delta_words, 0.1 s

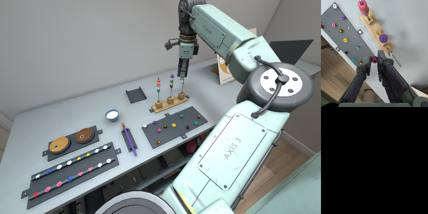R 101 322 533, -1 100 0, 11 0 99, 14. Base. Head -28 45. Camera 524, 0 71 71, 100 0 0

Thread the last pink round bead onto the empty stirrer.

R right 13 up 29 away 36 cw 7 tipright 1 close 4 B500500500
